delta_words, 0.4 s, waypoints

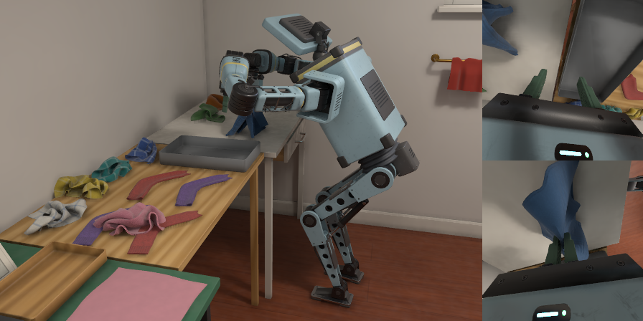R 25 566 2216, -9 98 -18, 91 0 -42, 8. L -68 520 1995, -16 99 4, -31 -1 -95, 60. Base. Camera 1489, -1 36 93, 100 2 0

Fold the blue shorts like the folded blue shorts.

R right 3 up 47 away 12 tipaway 0 close 2 L open 1 B500500500
